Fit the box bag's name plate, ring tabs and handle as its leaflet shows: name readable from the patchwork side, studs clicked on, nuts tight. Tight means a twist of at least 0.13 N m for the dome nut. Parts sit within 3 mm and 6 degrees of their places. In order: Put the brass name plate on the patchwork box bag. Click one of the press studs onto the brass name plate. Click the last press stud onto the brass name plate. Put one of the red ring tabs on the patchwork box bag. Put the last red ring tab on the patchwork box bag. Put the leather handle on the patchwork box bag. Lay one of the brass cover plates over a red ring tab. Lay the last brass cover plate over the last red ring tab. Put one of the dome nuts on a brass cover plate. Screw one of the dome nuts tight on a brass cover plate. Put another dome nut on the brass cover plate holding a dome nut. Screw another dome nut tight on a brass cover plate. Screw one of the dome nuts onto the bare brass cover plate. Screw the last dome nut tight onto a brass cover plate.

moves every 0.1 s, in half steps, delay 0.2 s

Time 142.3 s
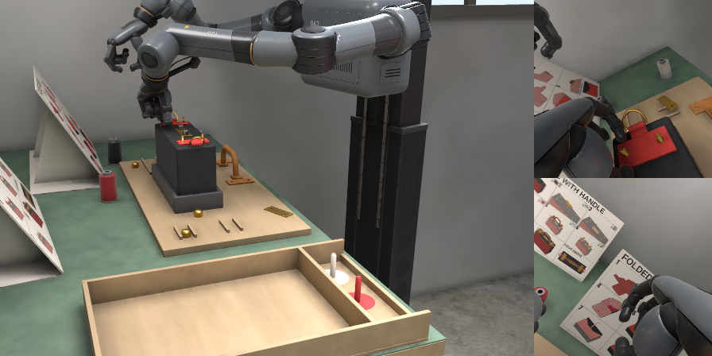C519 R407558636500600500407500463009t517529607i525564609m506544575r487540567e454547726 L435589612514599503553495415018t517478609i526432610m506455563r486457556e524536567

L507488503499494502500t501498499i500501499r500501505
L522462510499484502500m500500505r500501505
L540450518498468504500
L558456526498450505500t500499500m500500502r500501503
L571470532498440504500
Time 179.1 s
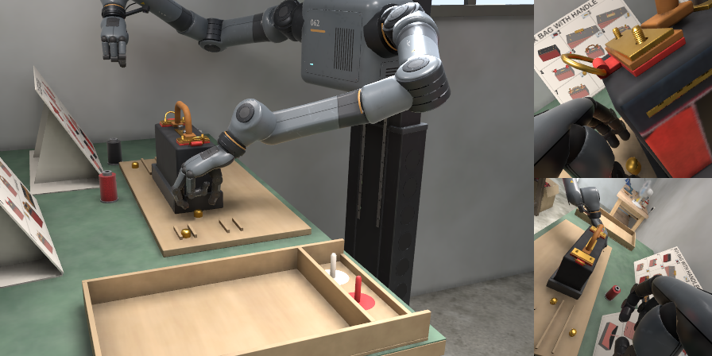C519 R399558659500600500512500401009t517529607i525564609m506544575r487540567e457544734 L463617555490599510594506533042t517484624i526426625m506425625r487460567e577549540

Lt500499499i500503499
Lt500500499i500502500m500502500
Lt500499500
L500504500500502500500t500492499i500502500m500503499r500500499
L500508500t500498500i500501500m500501500r500500501
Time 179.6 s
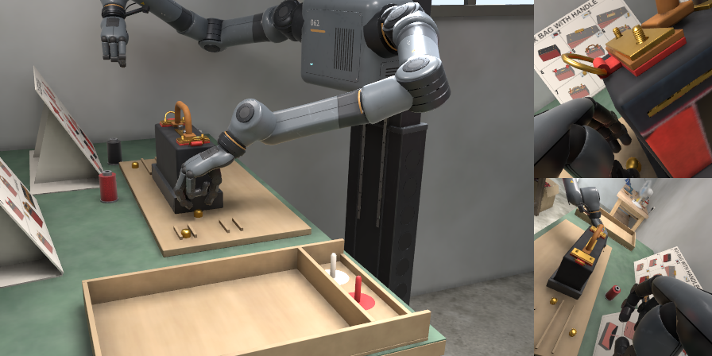C519 R399558659500600500512500401009t517529607i525564609m506544575r487540567e457544734 L463617555490599510594506533030t517478623i525432624m506431625r487460567e577549540

L500512500t500498500i500501500m500502500r500499500
L500512500t500502500i500499500m500499500r500500501
L500510500t500501501
L502510501m500499500
L502512501
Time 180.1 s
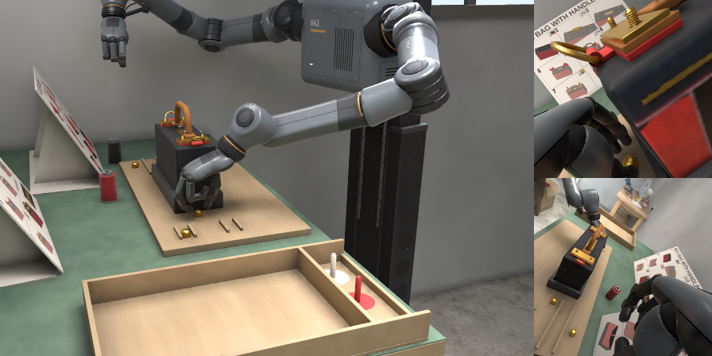C519 R399558659500600500512500401009t517529607i525564609m506544575r487540567e457544734 L463619555491599510595506532025t517474623i525433625m506433624r487459567e576550540

L500512500
L500508500
L500506500
L500504500
L500500500
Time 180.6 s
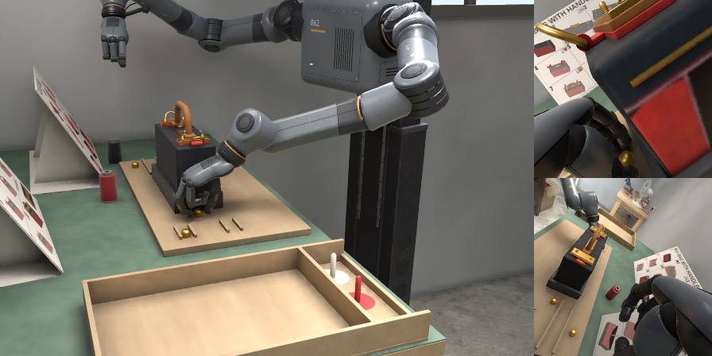C519 R399558659500600500512500401009t517529607i525564609m506544575r487540567e457544734 L463622555491599510595506532026t517475624i525432625m506432624r487460567e576552541

hold
Lt500500499
hold
Lt500499499
hold
Lt500501500
Lt500497501i500505500m500505500
hold
Lt500496500m500505500
Lt500495500i500505500m500505500
